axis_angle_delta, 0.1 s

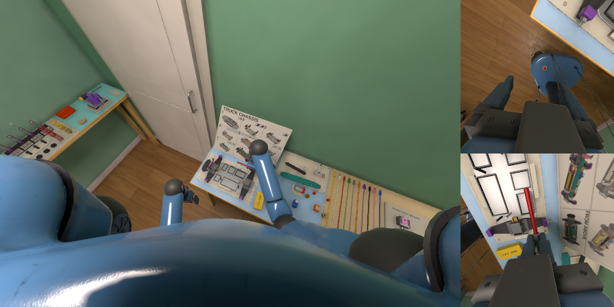R 457 -78 955, 5 -2 -100, 94 -32 6, 13. L 255 250 904, 0 0 -100, 0 -100 0, 94. Base. Camera 96 7 1727, 49 5 -87, 11 -99 0

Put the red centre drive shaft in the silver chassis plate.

right position: -0.3 6.0 -0.1; rotation: 0.43 0.89 -0.17 1.4; gripper: 0.0
left position: 0.0 0.0 0.0
base: 0.0 0.0 0.0
